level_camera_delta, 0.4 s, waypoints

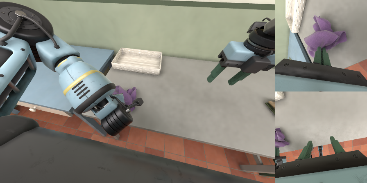R 297 231 233, 2 100 8, 98 0 -20, 60. L -89 409 252, -14 68 72, 14 73 -67, 4. Base. Head 12 52. Camera 479, 0 79 62, 100 0 0

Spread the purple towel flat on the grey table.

R500500500 L505452511499502500496 B500500500 E499500
